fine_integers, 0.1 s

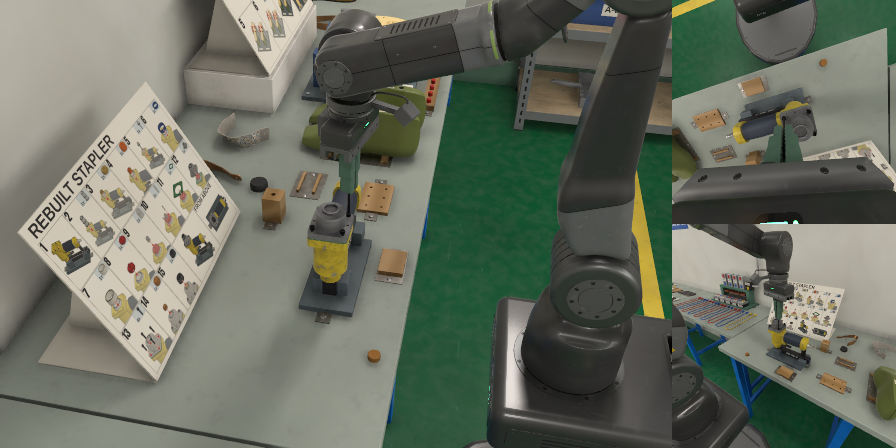R 423 -82 1023, 0 0 -100, 21 98 0, 3. Base. Camera 261 821 1673, 15 -77 -62, -98 -20 1
42282,-8152,102279,3380,31220,37,325,0,0,0

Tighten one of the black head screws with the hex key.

42324,-8166,101948,3399,31221,26,7,-2,-2,0
